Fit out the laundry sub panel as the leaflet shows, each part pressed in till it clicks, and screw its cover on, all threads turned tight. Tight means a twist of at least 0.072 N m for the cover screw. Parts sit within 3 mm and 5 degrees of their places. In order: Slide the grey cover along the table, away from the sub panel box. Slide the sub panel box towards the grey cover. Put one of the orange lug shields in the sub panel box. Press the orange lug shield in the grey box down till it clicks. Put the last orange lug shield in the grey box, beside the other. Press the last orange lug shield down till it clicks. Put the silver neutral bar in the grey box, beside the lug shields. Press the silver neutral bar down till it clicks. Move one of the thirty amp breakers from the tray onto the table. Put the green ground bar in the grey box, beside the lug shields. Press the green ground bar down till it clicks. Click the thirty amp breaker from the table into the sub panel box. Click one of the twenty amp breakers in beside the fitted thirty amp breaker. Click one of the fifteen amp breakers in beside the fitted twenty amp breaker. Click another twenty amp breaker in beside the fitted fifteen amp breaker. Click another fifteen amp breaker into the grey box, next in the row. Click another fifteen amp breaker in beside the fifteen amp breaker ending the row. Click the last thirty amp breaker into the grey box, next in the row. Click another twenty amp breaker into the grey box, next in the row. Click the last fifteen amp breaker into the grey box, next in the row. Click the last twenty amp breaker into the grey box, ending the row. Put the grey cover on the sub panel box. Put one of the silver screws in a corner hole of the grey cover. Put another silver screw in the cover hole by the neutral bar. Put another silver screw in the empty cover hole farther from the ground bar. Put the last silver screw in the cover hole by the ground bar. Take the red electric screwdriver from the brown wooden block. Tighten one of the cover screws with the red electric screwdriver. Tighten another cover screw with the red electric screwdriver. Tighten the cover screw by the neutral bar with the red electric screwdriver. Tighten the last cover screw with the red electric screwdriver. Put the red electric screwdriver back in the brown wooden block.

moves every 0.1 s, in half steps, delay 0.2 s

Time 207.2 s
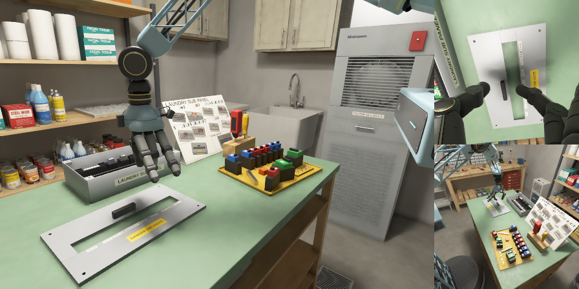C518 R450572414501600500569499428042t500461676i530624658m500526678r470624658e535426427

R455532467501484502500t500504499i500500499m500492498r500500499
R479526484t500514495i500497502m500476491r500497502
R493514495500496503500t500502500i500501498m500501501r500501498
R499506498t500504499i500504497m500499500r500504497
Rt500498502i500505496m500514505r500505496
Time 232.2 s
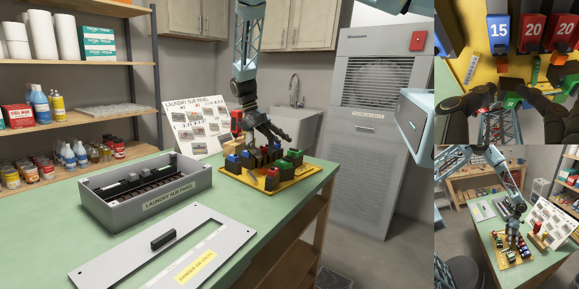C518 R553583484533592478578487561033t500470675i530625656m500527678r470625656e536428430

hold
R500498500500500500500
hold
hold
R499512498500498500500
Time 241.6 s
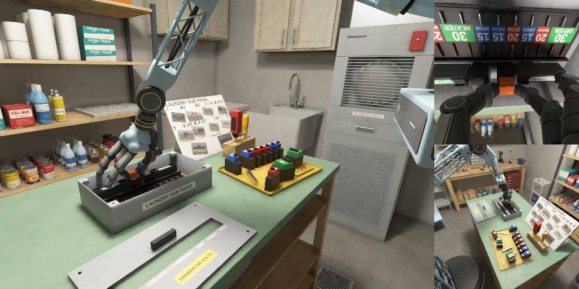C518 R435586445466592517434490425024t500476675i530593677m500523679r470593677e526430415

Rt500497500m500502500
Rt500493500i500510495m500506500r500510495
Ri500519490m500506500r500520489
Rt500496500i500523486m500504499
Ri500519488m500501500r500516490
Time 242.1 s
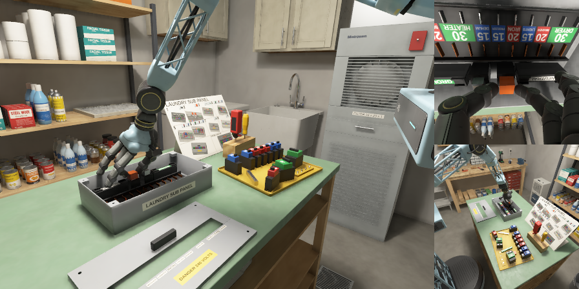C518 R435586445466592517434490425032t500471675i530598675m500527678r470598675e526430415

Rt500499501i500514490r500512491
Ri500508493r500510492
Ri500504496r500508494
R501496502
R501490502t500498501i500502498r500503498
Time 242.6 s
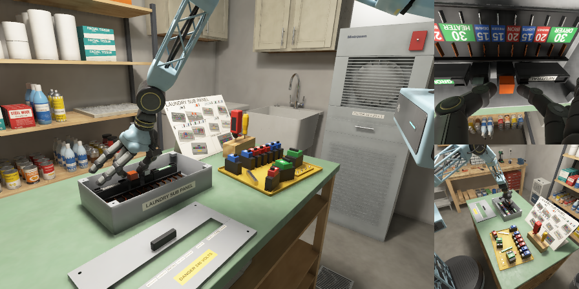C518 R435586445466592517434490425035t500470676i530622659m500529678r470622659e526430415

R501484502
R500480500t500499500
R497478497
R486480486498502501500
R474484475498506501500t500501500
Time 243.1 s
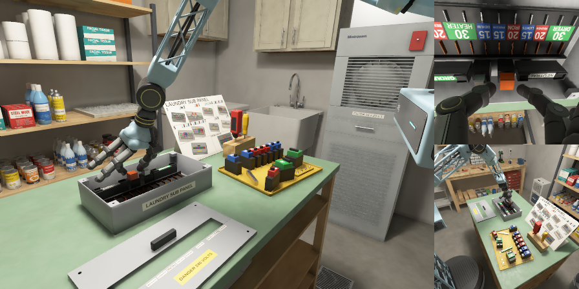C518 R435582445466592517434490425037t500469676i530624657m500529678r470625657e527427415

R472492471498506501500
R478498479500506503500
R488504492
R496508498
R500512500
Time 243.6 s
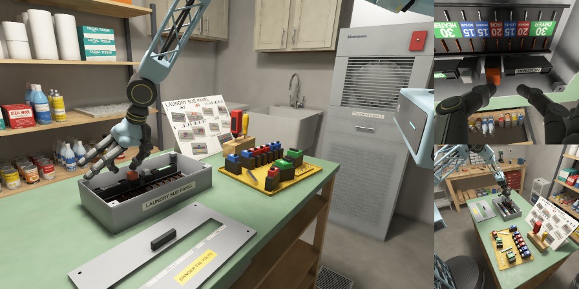C518 R429581440465592518431488428036t500469676i530624657m500529678r470625657e525428410

R500512500
R497516500t500499500
R497518500
R499518498t500498500
hold
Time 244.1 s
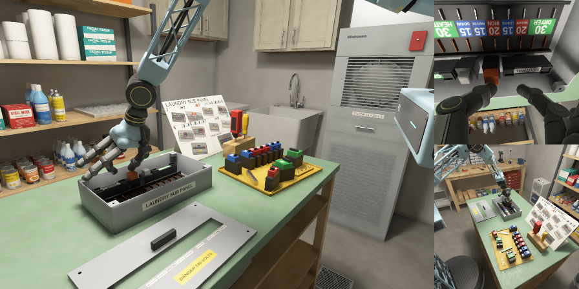C518 R429582440465592519431489428035t500471675i530624657m500529678r470625657e524429409

hold
hold
R500502497t500497502
R503490497496500501500t500498502m500498500
R510478502494504502500t500500501m500496499
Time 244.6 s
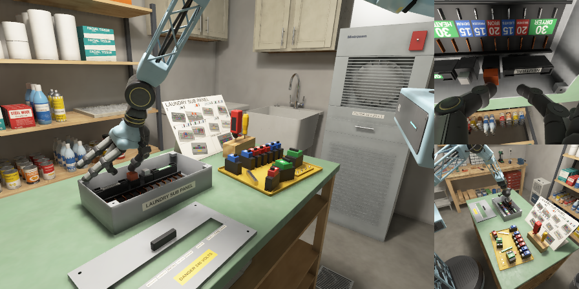C518 R429582440466592519431489428035t500470675i530624657m500529678r470625657e524429409

R522470511493510501500t500507498i500497503m500488497r500497502
R542472520488524502500t500503500i500501500m500499500r500499500
R565480532482538500500r500501499
R589490543477552498500m500506501r500502498
R603494550475562497500t500499500e547468545
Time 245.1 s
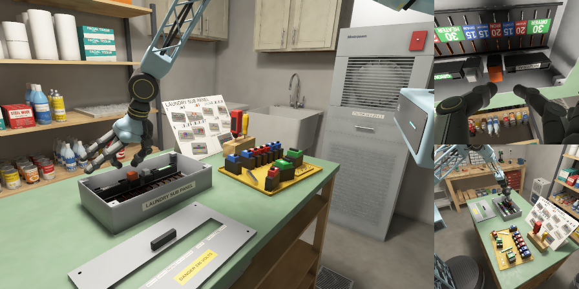C518 R435577442467593517424484437027t500472675i530624657m500522677r470623658e530422413

R610498553475568497500e547470542
R610500553476570496500e547472542
R610500553478570495500e545474536
R610500553479570496500e542476533
R607500552481570495500
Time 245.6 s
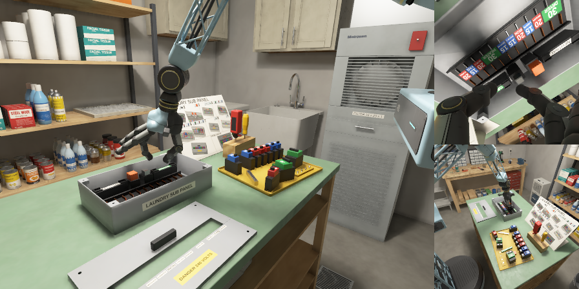C518 R461576455476596513403477492033t500471676i530625657m500527678r470624657e541414423

R608500554482570494500
R610500553484568493500
R608498554484568493500
R608498551487568493500
R608502551488570492500
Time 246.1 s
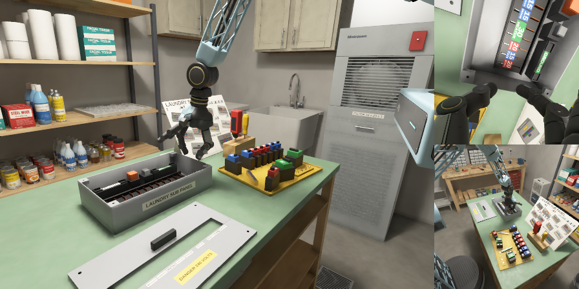C518 R489576468487599509417484553033t500471676i530625657m500527678r470624657e551409430

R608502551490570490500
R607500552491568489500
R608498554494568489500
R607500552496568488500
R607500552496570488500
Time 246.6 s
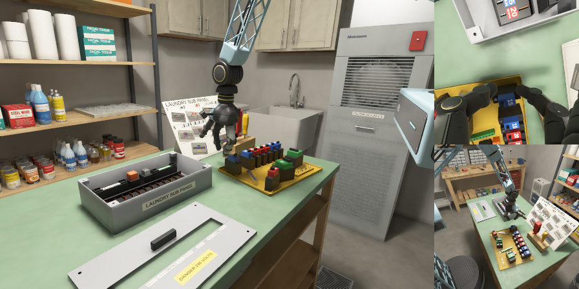C518 R517576481498600504462496592033t500471676i530625657m500527678r470624657e557407434

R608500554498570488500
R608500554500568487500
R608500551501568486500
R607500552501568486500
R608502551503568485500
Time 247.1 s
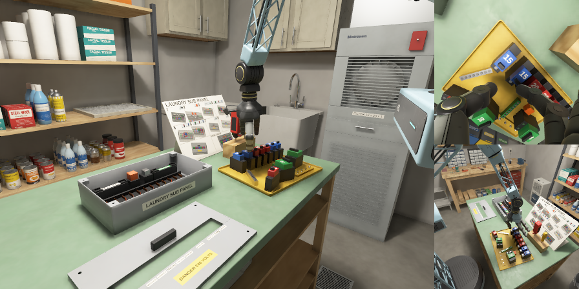C518 R547576495509600499529498596033t500471676i530625657m500527678r470624657e559408437

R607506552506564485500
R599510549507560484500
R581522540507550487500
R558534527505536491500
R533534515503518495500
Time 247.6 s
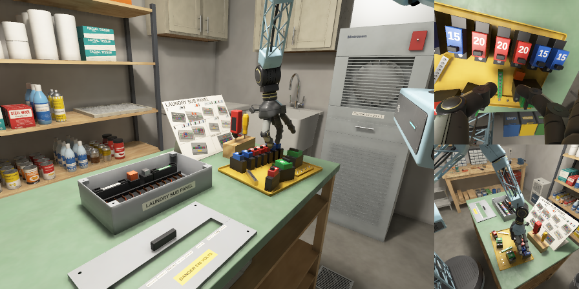C518 R571577506519598495571490569033t500471676i530625657m500527678r470624657e557416443

R512526506502506496500
hold
R499506498
hold
hold
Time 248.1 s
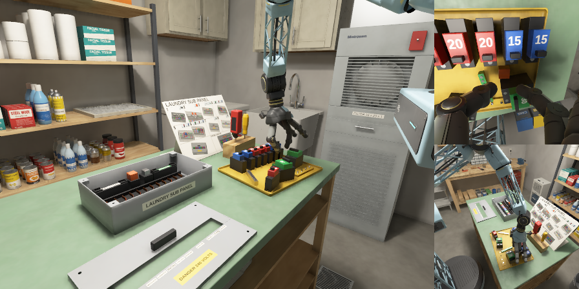C518 R577583509522597494579486559033t500471676i530625657m500527678r470624657e555422446

hold
R500510500
R502522499
R502542499
R503552500
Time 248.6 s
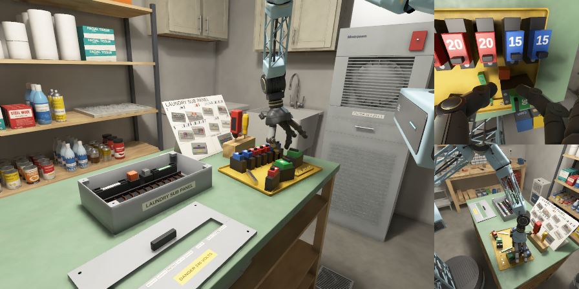C518 R577585509522597494579486560033t500471676i530625657m500527678r470624657e555423447

R503556500
R503546500
R502532499
R500518500
hold
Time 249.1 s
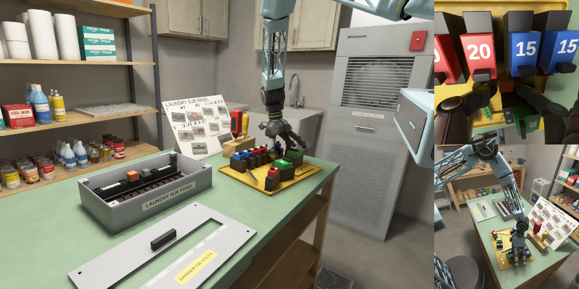C518 R578597509522597494579486560033t500471676i530625657m500527678r470624657e554432452

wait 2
Rt500501500m500499500
Rt500504500m500496500
hold
Rt500504500m500496500
Rt500504500m500496500
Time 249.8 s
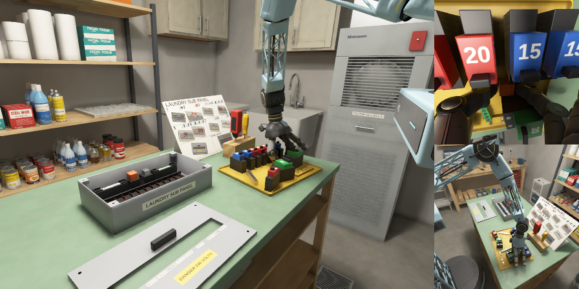C518 R578598509522597495579486560029t500473676i530625657m500526678r470624657e554433452

Rt500504500m500496500
Rt500505498i500499501m500491497r500499501
Rt500517493i500496504m500472488r500496504
Rt500529486i500493506m500457476r500493506
Rt500531484i500492507m500454473r500492506
R500498500t500532484i500492506m500454473r500492506
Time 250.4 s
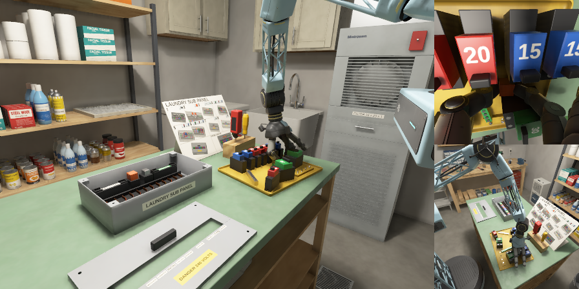C518 R578598509522597495579486560020t500477675i530621661m500521677r470620661e554433452

R500488500i500492506r500492506
R500476500i500492506m500453473r500492505
R500460500i500492505m500453472r500492505
R500450500i500492505r500492505
R500454500i500496503r500492505
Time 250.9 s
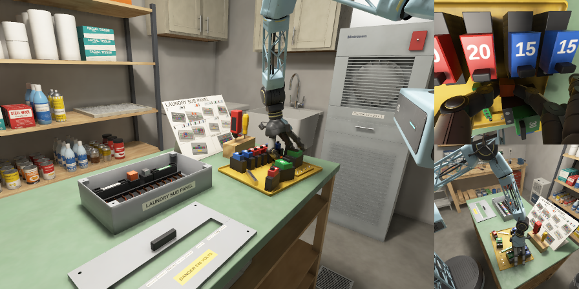C518 R578594509522597495579486560020t500478675i530610669m500521677r470609668e554429450

R502468499i500494503r500492505
Ri500496502r500491504
R500496500i500501499r500493503
hold
hold
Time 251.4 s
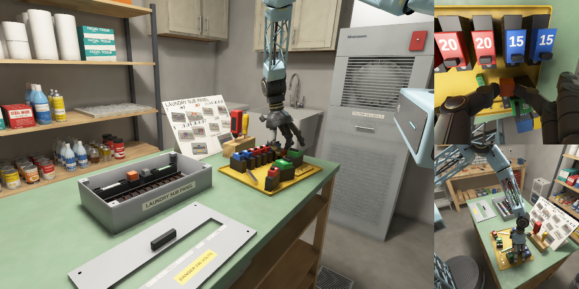C518 R578587509522597495579486560020t500478675i530599675m500521677r470596675e555424448

R500484500
R494466499498496501500
R477446490497484503500
R455442480494470505500e517446471
R428456471491452508500
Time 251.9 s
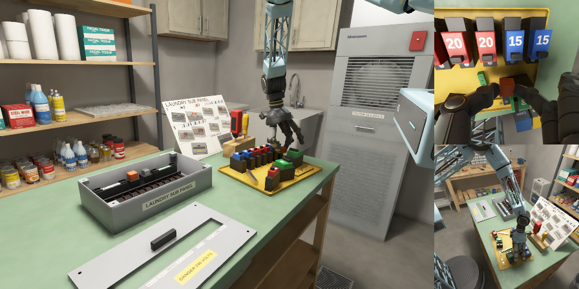C518 R576581509521598495577487563020t500478675i530603673m500521677r470596675e556419445

R411476467488440510500
R402492461488432510500
R400496460489432512500
R402500459490432510500
R403500460490432510500
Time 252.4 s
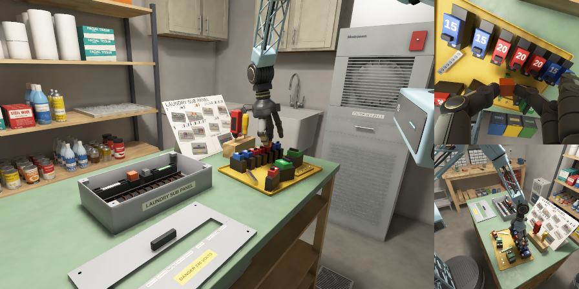C518 R554575500516599495536499593020t500478675i530603673m500521677r470596675e558411439

R400500460492430512500
R400498460492430512500
R402500459493430511500
R400500460493432511500
R400500460496432511500
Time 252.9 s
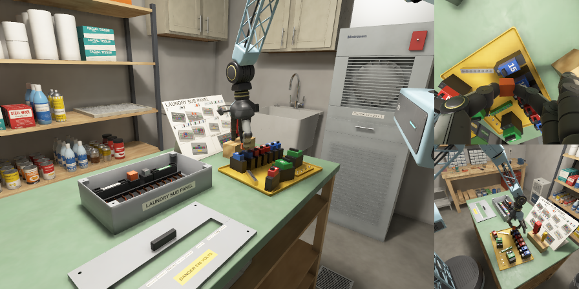C518 R529575490510599496475506597020t500478675i530603673m500521677r470596675e557410438

R403498460496430511500
R402500459496430511500
R400500460499430511500
R402502459499430511500
R402500459500430510500
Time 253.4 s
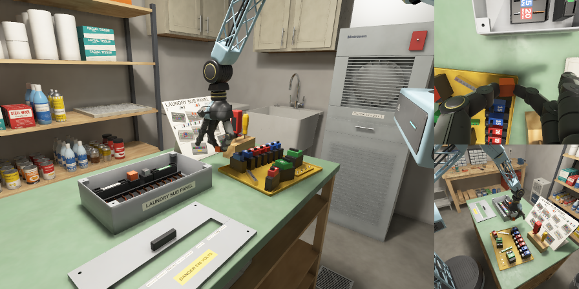C518 R501575479502600498419503558020t500478675i530603673m500521677r470596675e555413438

R402500461500432510500
R402500461502430509500
R403500460503430510500
R402500459503430510500
R403500460505432509500
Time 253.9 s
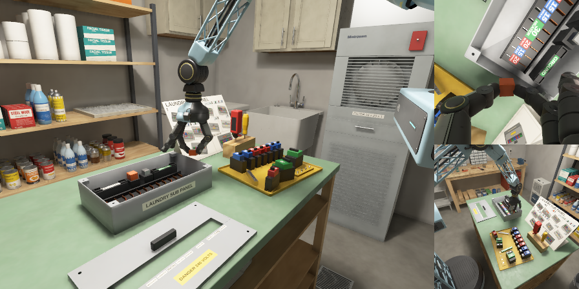C518 R479575470497600498400497506020t500478675i530603673m500521677r470596676e550419438

R402500461506430511500
R400500460508430509500
R403500460508432509500
R417502464506442508500
R435502473506454508500
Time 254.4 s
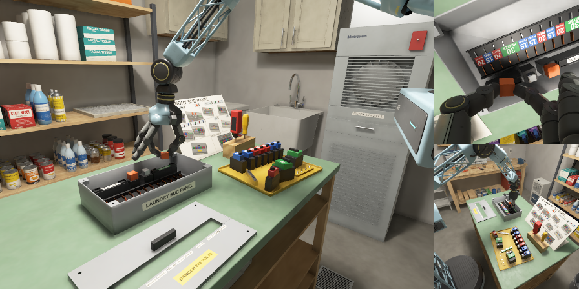C518 R451575459490600500419492442019t500478675i530603673m500521677r470596676e543428439

R458504483505468506500
R473504489504480505500
R488504494501490502500
hold
R500500500
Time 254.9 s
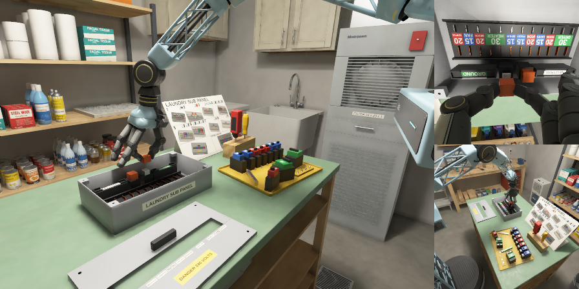C518 R443576455487599500433492426019t500478675i530603673m500521677r470596676e539434438

hold
hold
R504508499498502510500
R507516499495502519500
R508522501
R504520502498500507500
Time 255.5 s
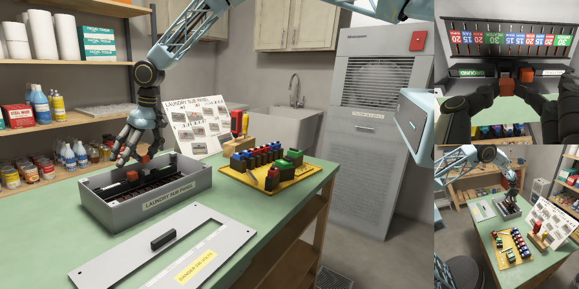C518 R443577455483599499433488427019t500478675i530603673m500521677r470596676e541433441

R499522498
R500520500
R501518502
R502516499
R500514497
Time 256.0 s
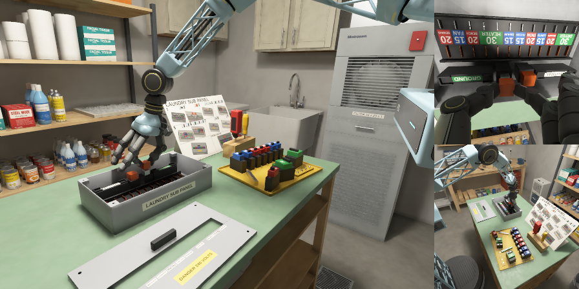C518 R443582455479598498434484427019t500478675i530603673m500521677r470596676e541436443

R500512500
R500508500
hold
hold
hold
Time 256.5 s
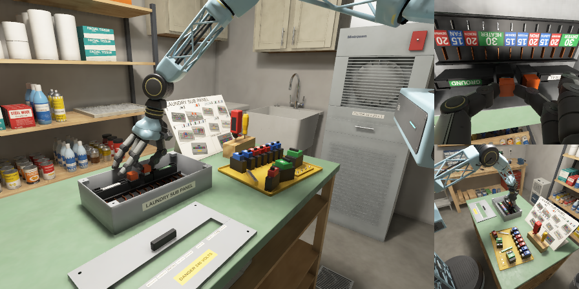C518 R443585455479598498434484427019t500478675i530603673m500521677r470596676e540438443

hold
Rt500524489i500504498m500463481
Rt500508497i500501499m500486495
Rt500499500i500501500m500500501
Ri500499501m500501500
Rt500499500
Rm500500499
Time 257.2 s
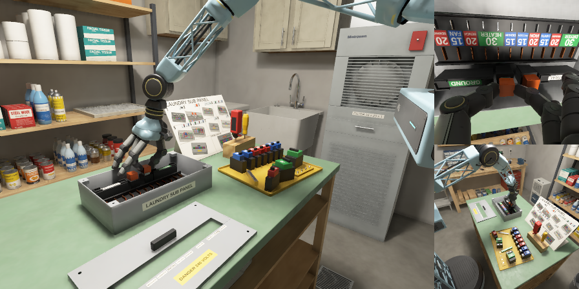C518 R443585455478598498434484427023t500476675i530604673m500523678r470596676e540438443

Rt500497500i500502499m500502499r500504498
Rt500495500m500504500
Rm500504500
Rt500497500i500507495r500510495
Ri500508494r500514492
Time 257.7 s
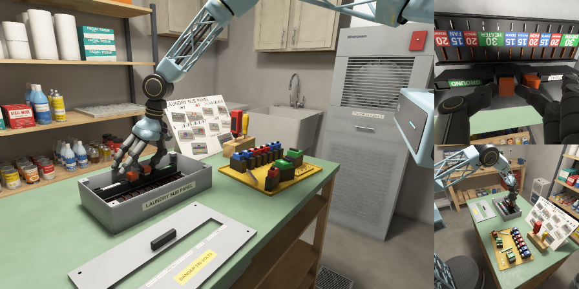C518 R443585455478598498434484427030t500473675i530606672m500526677r470598674e540438443

R500500500t500499501i500514489r500516490
Rt500499501m500501501r500515490
Ri500511492r500511492
R500496500t500499500i500506495r500509493
R500490500i500505496
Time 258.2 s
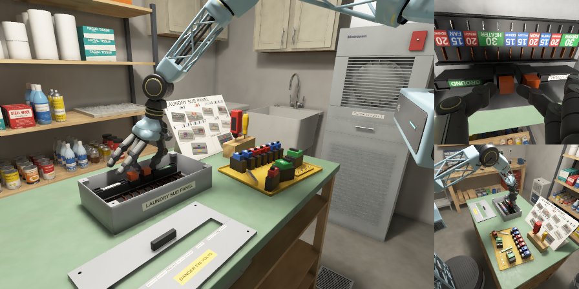C518 R443585455478598498434484427035t500470676i530614666m500528678r470618663e540438443

R500484500i500507494
R500478500
R495478497r500501499
R483484485504502499500
R469494474507504499500
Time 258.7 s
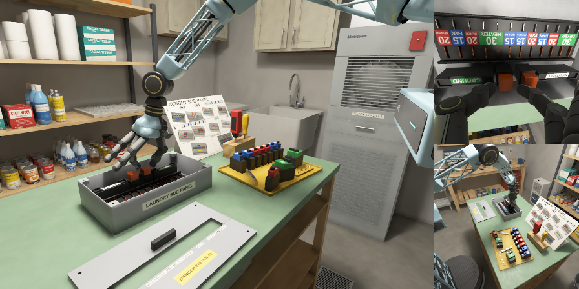C518 R443581455478598498434484427036t500469676i530624658m500529678r470624658e541435442

R467498472507504499500
R476500480506504498500
R491504495
R496508498
R500512500
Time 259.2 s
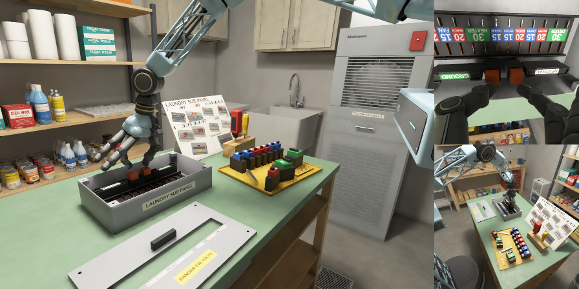C518 R437580450479598503431488428036t500469676i530624657m500529678r470624657e535435434

R499512498
R499514498
R499516498t500499501
R499516498
R499516498
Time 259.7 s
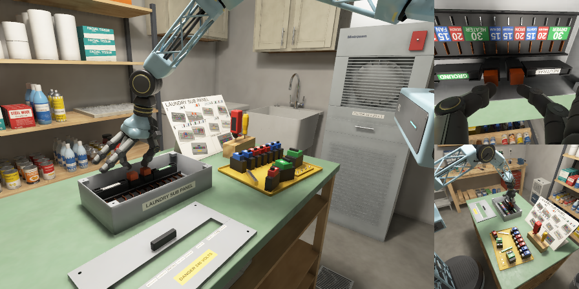C518 R437582451480598504431489428035t500470675i530624657m500529678r470625657e534436433

hold
Rt500498502
hold
R499508498
R500496497
R506486501t500502501m500496500
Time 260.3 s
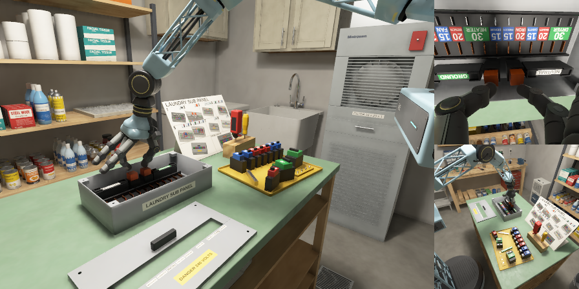C518 R437582451481598504431490428035t500470675i530624657m500529678r470625657e534436433

R515476503497502503500t500506500m500494500
R536472507497506500500t500507499
R560476510497510497500t500507499m500494500e534460513
R588486516497514493500t500509497i500499501m500488496r500498502
R609492523497516493500t500502500i500500499m500498500r500501500
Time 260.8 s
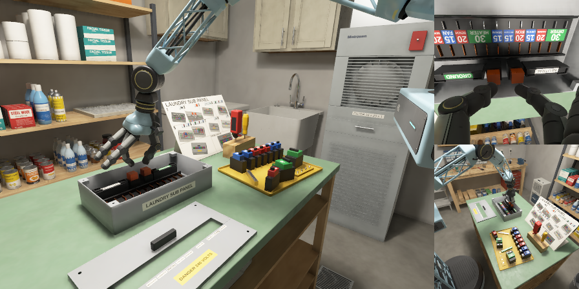C518 R441577451480598503429488430027t500474676i530624657m500524678r470625657e539429434

R620496524495520491500t500504499i500499500m500493498r500499501
R623500521495520491500t500499501i500501499m500504502r500501499
R623500521497520490500i500505496
R624500523496520488500i500505496m500504501
R624500523496520488500
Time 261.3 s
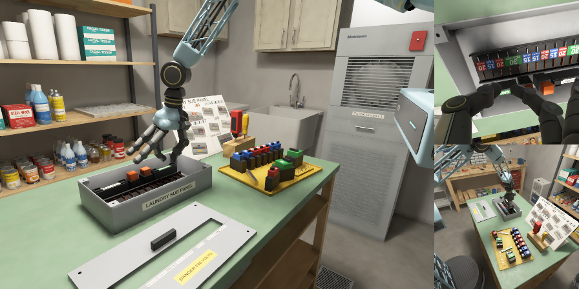C518 R469576456486599503419491442015t500479675i530620661m500517677r470623659e550416437

R624500523497520490500
R624500523498520488500
R623500521498520488500
R623500524498520488500
R623500524498520488500
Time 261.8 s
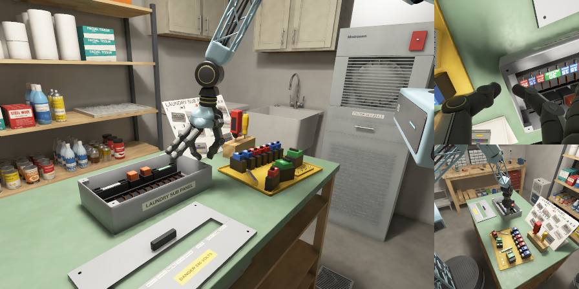C518 R501576461495600502409497458019t500478676i530623658m500520678r470623659e562407439

R623502524498520488500
R619508519500520490500
R603518519500516490500
R578530514501512492500
R546534509501508494500i500502498
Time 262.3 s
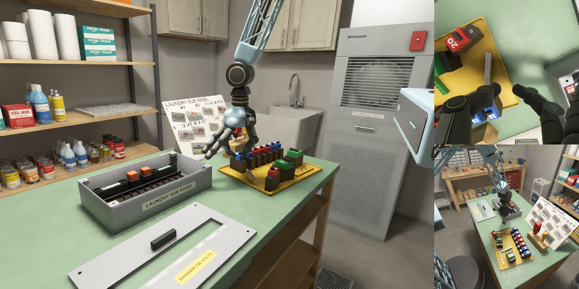C518 R532577467503600502403504474019t500478676i530623658m500520678r470623659e570403441

R521530504
R506516501
R502508499
R500502500
hold
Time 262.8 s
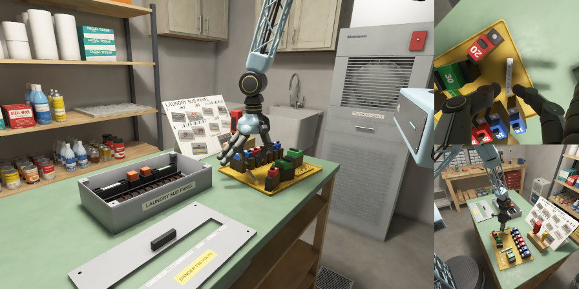C518 R541583469507600501403507479019t500478676i530623659m500520678r470623659e568406443

hold
hold
R500510500
R498524501
R498542501
R497552503
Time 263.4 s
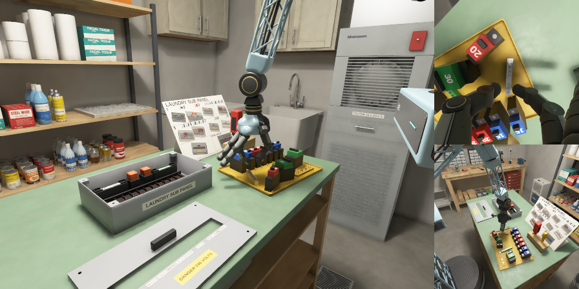C518 R541585469507600502403507479019t500478676i530623659m500520678r470623659e567408444

R497554500
R498548501
R500532500
R502518499
R500506500
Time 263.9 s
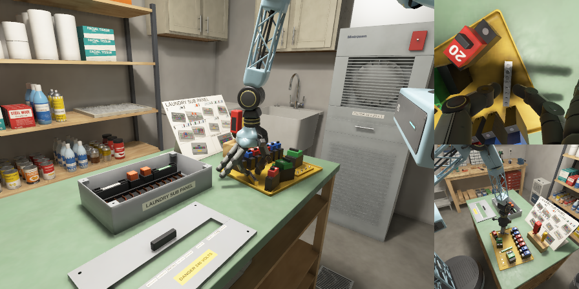C518 R540597469507600501403507479019t500478676i530623659m500520678r470623659e561418448

hold
hold
Rt500502500i500502498m500499500r500502498
Rt500505500m500495500
hold
Rt500505500m500495500
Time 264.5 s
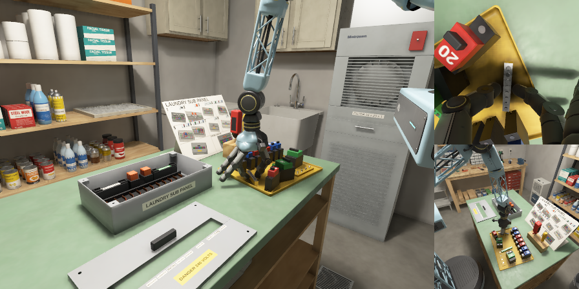C518 R540599469507600502403507479018t500478676i530623659m500520678r470622659e560418448

Rt500505500m500499500
Rt500502499m500496498
Rt500505498i500499500m500491496r500500499
Rt500508496i500495504m500485494r500496504
R500498500i500492506m500485494r500492506
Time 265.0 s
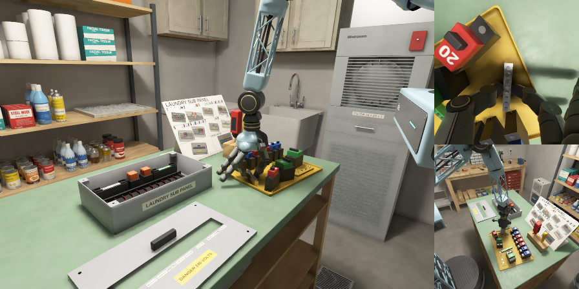C518 R540599469507600502403507479011t500483676i530622660m500517678r470622660e560418448

R500488500t500509496i500493505r500492506
R500476500t500508497i500496503r500492506
R500458500i500499501r500492505
R500448500r500493504
R500454500
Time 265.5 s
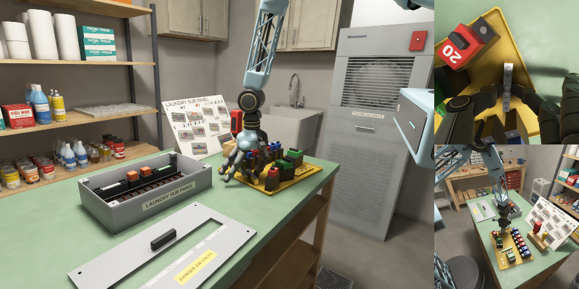C518 R540596469507600502403507479009t500484675i530607671m500516678r470611668e562415446

R500468500i500499500r500494503
R500486500i500499500r500493504
hold
Ri500496502r500494503
Ri500493504r500497501
